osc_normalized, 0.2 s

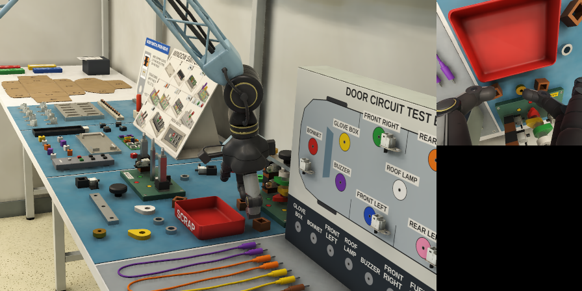R 733 -218 44, 17 8 -98, 38 92 14, 48, tips 0 -37 158, 30 125 157, 0 35 160, -30 125 157. Base. Camera -37 -1268 564, 52 80 -28, 84 -54 4

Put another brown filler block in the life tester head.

[0.043, -0.116, -0.020, -0.016, -0.075, 0.148, 0.36, 0.000, 0.000, 0.000, 0.000, 0.000, 0.000, 0.000, 0.000, 0.000, 0.000, 0.000, 0.000, 0.000, 0.000, 0.000]
